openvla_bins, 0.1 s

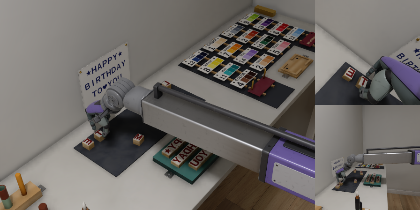R -187 80 1327, 2 77 64, -73 -42 53, 17, tips 15 23 121, 15 73 123, 6 36 87, -8 31 78, -18 32 70. Base. Camera 1743, -2 -77 -64

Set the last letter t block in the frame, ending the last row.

128 130 129 128 128 128 46 128 128 128 128 128 128 128 128 128 128 128 128 128 128 128 128 128 128
